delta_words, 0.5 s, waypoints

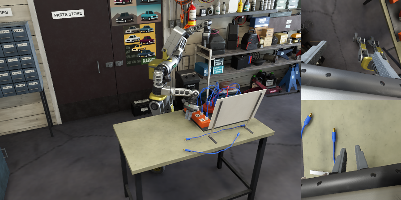R 260 1016 1663, -28 92 -29, -57 8 82, 21. L 542 629 2451, 0 100 0, -42 0 -91, 110. Base. Camera 1151, -2 45 89, 100 4 0

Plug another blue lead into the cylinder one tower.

R left 5 down 49 near 95 tipnear 14 ccw 2 tipleft 26 open 25 L right 0 B500500500
